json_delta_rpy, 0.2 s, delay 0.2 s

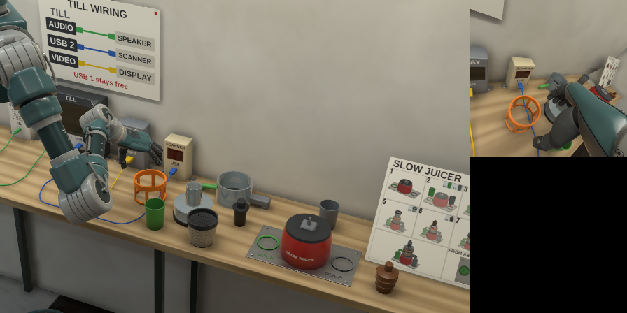R 398 -63 927, 14 14 -98, 98 -16 12, 79, tips 15 0 124, 21 94 126, 3 94 126, -13 95 122, -28 96 107. Base. Camera -273 -1617 1989, 46 72 -52, 86 -51 6

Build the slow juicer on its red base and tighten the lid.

{"arm": {"position": {"x": 2.0, "y": 6.0, "z": -13.2}, "rotation": {"roll": -2.5, "pitch": 1.6, "yaw": 2.8}}}
